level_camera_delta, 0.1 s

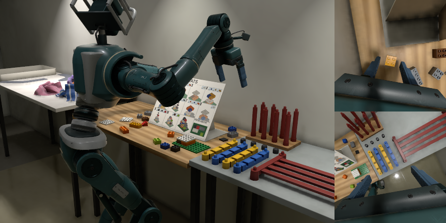R 230 220 1153, 30 94 16, 47 0 -88, 110. L -8 530 1953, 13 95 -28, -92 1 -40, 54. Base. Camera 584, 0 28 96, 100 1 0

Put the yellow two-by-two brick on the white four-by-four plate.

R500500500 L497519498 B500500500
